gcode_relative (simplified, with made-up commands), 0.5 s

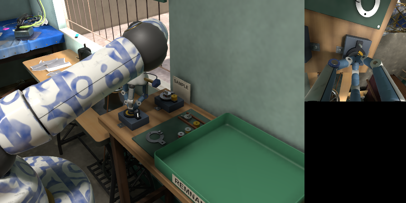R 526 233 56, -20 1 -98, -91 36 19, 0, tips 0 -7 146, 7 5 146, -6 4 146. Base. Camera 47 -451 588, 54 65 -53, 75 -66 -5

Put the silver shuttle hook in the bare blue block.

G91 G1 X-2.9 Y0.8 Z-3.0 A-0.9 B-7.8 C0.1 S0.1
